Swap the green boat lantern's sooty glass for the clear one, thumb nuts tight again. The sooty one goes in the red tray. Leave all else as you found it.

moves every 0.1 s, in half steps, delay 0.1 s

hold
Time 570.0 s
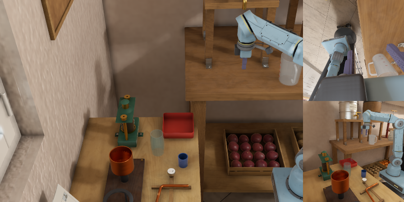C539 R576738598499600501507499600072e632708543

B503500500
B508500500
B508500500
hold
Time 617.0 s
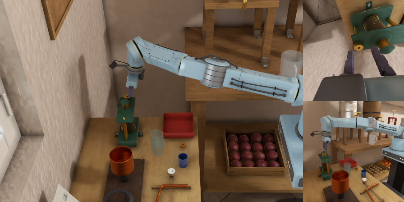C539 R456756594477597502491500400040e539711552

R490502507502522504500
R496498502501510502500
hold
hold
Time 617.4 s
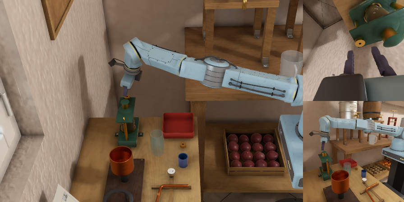C539 R454756595476597506476500403040e540714556

hold
hold
hold
hold
R500510500500504500500
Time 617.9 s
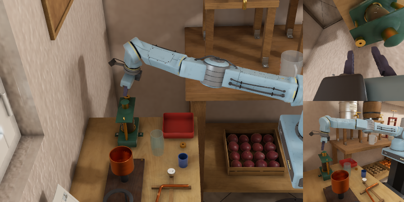C539 R454756595476597506477500403040e540714556

R497520499500508500500
R497530499500508500500
R500534500500508500500
R499530498
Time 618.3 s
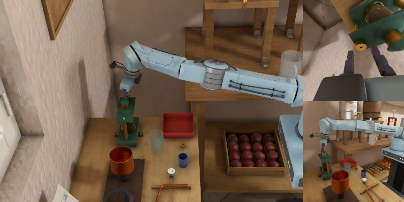C539 R454760595476597507472500404040e539716555

R499520498500502500477
R498508496
R498502490
hold
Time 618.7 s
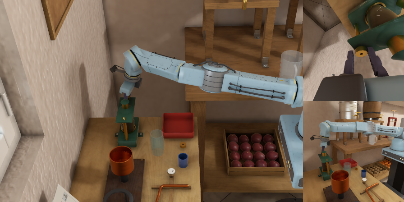C539 R453764594476597508470500405028e538718554

hold
hold
hold
R498500501503480501500
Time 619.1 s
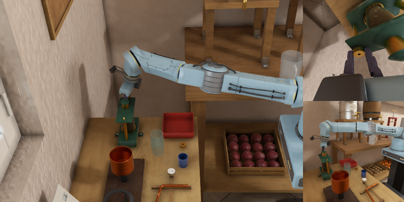C539 R453764593476597508470500405025e538718553

R496500500505456502500
R494500501511432504500
R491498500516416506500
R490498498520410506500
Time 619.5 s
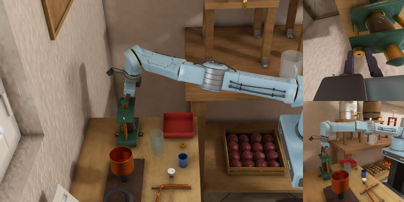C539 R452764593471596502507504400025e539717554

R489496496526406508500
R490494493534402507500
R492494493542402501500e499498483
R493496490550402495500e496502473
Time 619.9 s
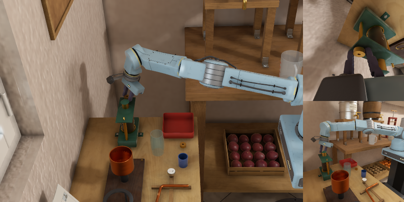C539 R450763592468595499569523431026e539715556

R495498489557404489500e493498461
R497498488557402485500e493498457
R499502489550400479500
R501504488538400478500
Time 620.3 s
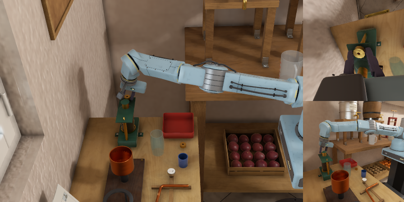C539 R449763590472595516596528506027e538716550

R502504490524404480500
R505504491516408482500
R506504493513408485500
R507504492509408487500
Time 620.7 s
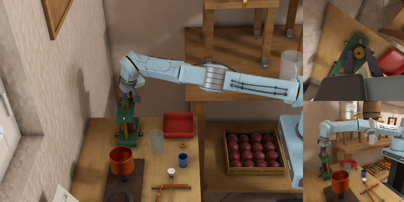C539 R450764588475596514570508571025e538715549

R508504494508408488500
R509504496508408490500
R509502496509408491500
R508502498512406492500
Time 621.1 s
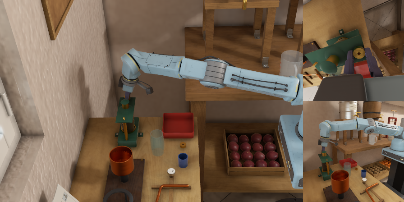C539 R452764587477597503509498600025e539713553

R509502500515404495500
R510502502518402496500
R508502503521402497500
R507502506524400495500
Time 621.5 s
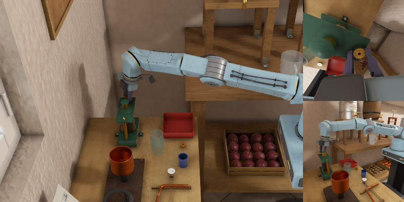C539 R454764588481598498441490580026e540714558

R505502506531398495500
R504502509532396494500
R500500509532394492500
R500500509527396492500e496496486
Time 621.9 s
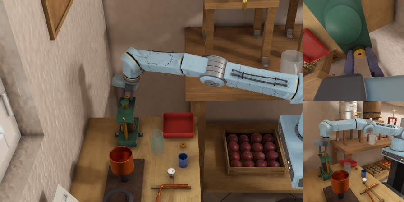C539 R456764590485599507402484513026e540714558

R497500508521406493500
R498500505515428495500
R497500503510450498500
R500500500504472498514
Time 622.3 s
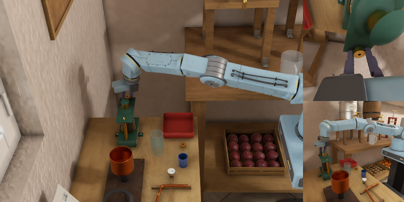C539 R455764592483598512413491452026e540713557

hold
R504500500498508501500
R509500500496530502500
R509500496491556504500
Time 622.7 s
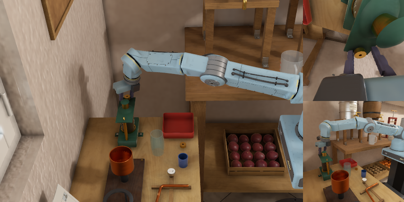C539 R456764592483598512414492450040e540712556

R506502489484582507500
R504502485476598509500
R501502482471604509500
R494500483469602510500
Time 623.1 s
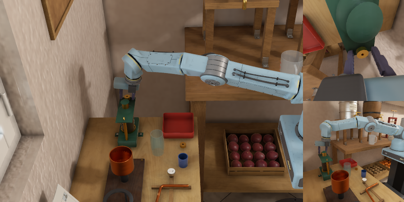C539 R457765589484598507402483512040e540710554

R493500484470602507500
R489498485474602505500
R486498489480596505500e496512491
R487498491483596506500e494508481
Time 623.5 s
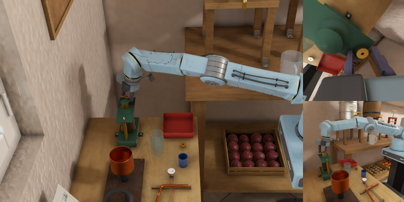C539 R455764586481598499439489579040e540711555

R486498493485594507500
R485498500487592506500
R483498501490590507500
R486500504493588508500
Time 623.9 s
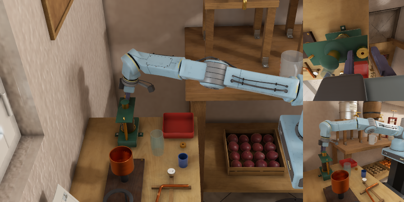C539 R452764585477597504505498600040e539713552

R486498504492588510500
R486498508491586513500
R487498510491588513500
R492496510487590515500
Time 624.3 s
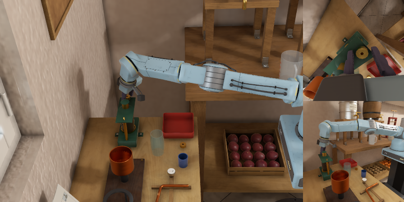C539 R449764586474596513565507575040e538716550

R493494514484590518500
R496490515478590519500
R499492516465594520500
R501496517455596521500
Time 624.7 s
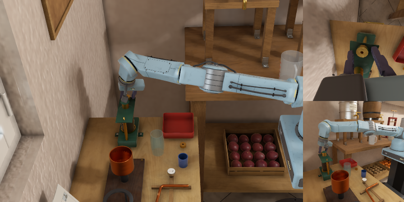C539 R448762589472595517596525515040e538718552

R503498516447594518500
R505502515445594514500
R507506516451596507500e505508520
R511508510459598501500e498510505
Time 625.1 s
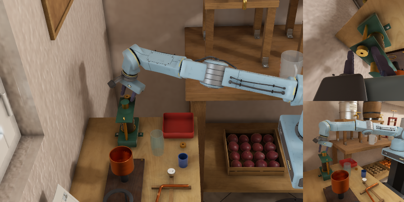C539 R449762593467594502574527438040e540717558

R513510509469598494500e501504493
R514504507477594493500e498500486
R512502501484574494500
R508504498491552495500
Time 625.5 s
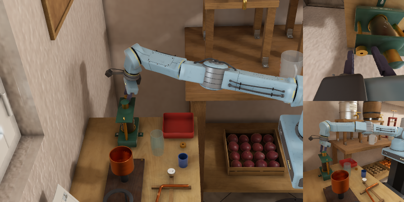C539 R451763595471596502516507401040e539718558

R503500497497526497500
R502500499
hold
hold
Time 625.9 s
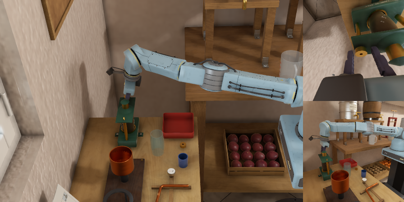C539 R452764594473596504498504400040e539719556

R499500494500500500477
R498500492501496502500
R497500493503480503500
R497498497508458503500
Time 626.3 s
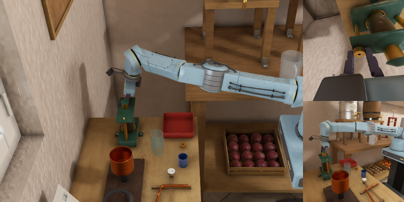C539 R452764593472596504501505400026e539718554

R492498497513434505500
R491498495519416507500
R490496493527406507500
R491496491539400504500
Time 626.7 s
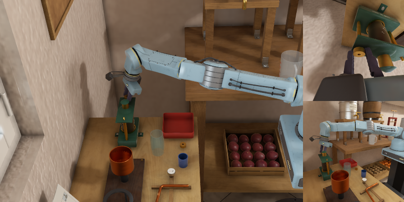C539 R450763593468595498550515415026e539717556

R493496490549400497500
R495500489557404489500
R497502488557404485500
R499504489553400480500e494504463
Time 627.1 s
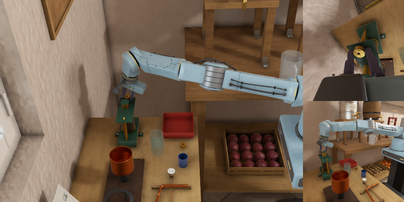C539 R449763590471595510593531480027e539716553

R501504488541400479500e496502473
R502504490528404480500e498500492
R503504492518408481500
R506504493512410483500
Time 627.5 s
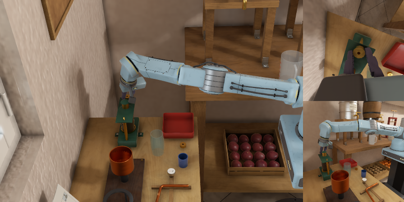C539 R450763588474595516583513555026e538716548

R506504493509410487500
R506504493508410490500
R506504495508408490500
R507502497509408491500
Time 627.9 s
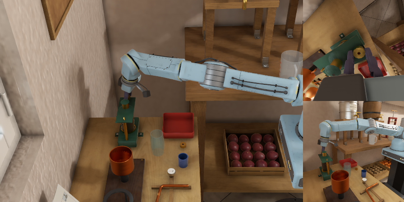C539 R452764587476597507531501595025e539714551

R507502497512406492500
R508502498513404494500
R507502501516404497500
R507502501519404498500
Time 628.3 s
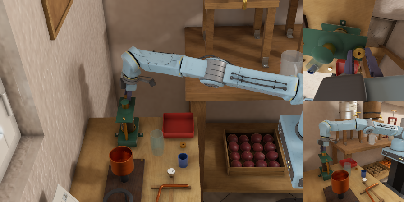C539 R454764587480598499461493592025e540715557

R506502504524402495500
R505502506529398496500
R503502507531396495500
R502502508532396492500
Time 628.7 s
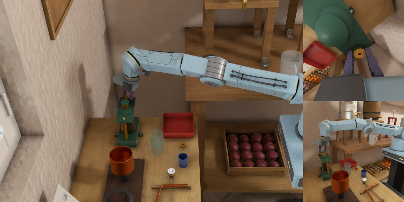C539 R455764589483599503410484539026e540714558

R499500507529396491500
R496500506523404492500e501498488
R496500506517416494500
R496500502512440497500
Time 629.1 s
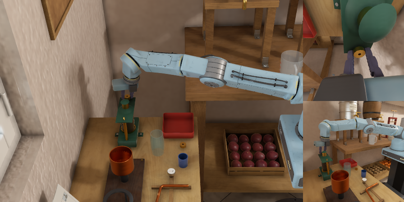C539 R455764591484598512407489465026e540714557

R498500501504464498514
R500502500500484500500
R504502498498502501500
R508500498496524502500
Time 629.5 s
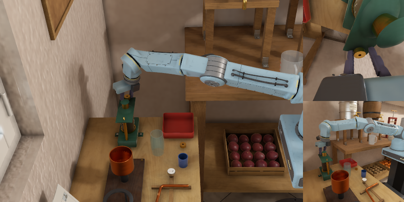C539 R455764592483598512417492445040e540712556

R510500498493548503500
R509502491485574505500
R504502485477594508500
R499502483474604510500
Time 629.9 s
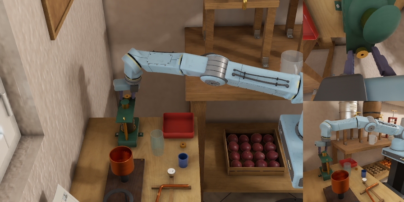C539 R457764590484598510402486486040e540710554

R496500482469604510500
R494500483468602508500
R492498486472602506500
R488498488478598506500e496514491
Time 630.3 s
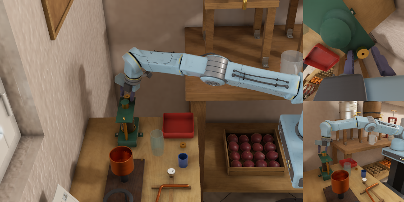C539 R456764587482598500423485562040e540710554

R487498491482594504500
R486498493485592505500
R484496499487592506500
R484500499489592505500
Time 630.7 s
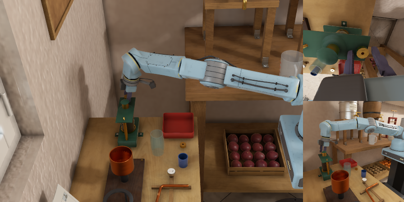C539 R453764585478597501483495598040e539712552

R486500502490590507500
R485498505492590510500
R485496507492586512500
R489498509492586512500
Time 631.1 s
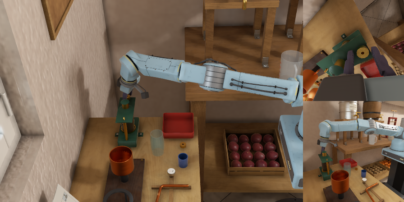C539 R450763585475596510548504587040e538715551

R491498513489588514500
R491494513486590517500
R494494516481590520500
R498494514470594520500
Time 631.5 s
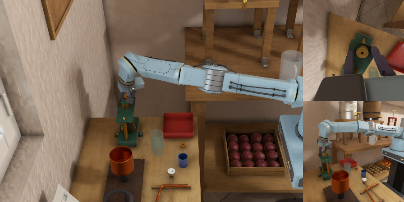C539 R448763588473595518591518538040e538718552

R500494515456596520500
R504498518447596520500
R506500517444594517500e503500525
R506504513450594510500e502508523
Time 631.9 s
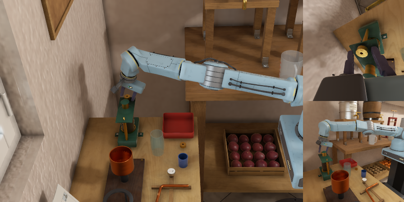C539 R448762592468595506587531461040e539718556

R509510516455598503500
R513506509465600496500
R514504507474598492500
R512504503484580494500
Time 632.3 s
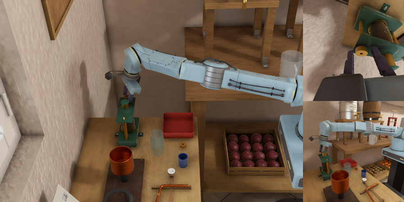C539 R450763594469595500535512407040e540718559

R511502499489560496500
R506500495495534498500
hold
hold
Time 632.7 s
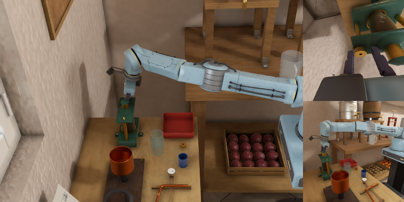C539 R452764594473596504498504400040e539718555

hold
R498500496500500500477
R499500494500496500500
R498500495503478501500
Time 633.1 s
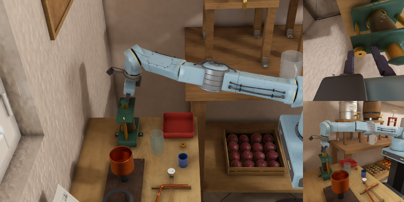C539 R452764594473596504498504400037e539718554

R495498498506458504500
R492498497513434505500
R491496495520416506500
R490496493527406505500e502500499
